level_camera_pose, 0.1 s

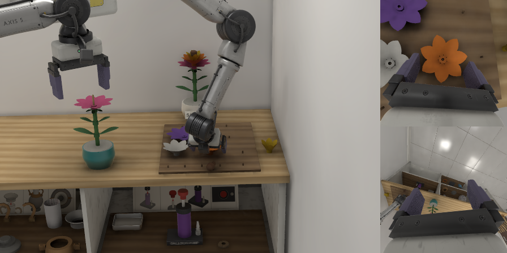R -248 434 1264, 0 100 0, -86 0 -52, 94. L 34 878 1902, 17 71 69, 97 0 -23, 94. Base. Camera 927, -1 39 92, 100 3 0
R438609566500600500414500448094 L509719726517571569597500477094 B500500500

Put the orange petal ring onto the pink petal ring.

L509719726517571569597500477086
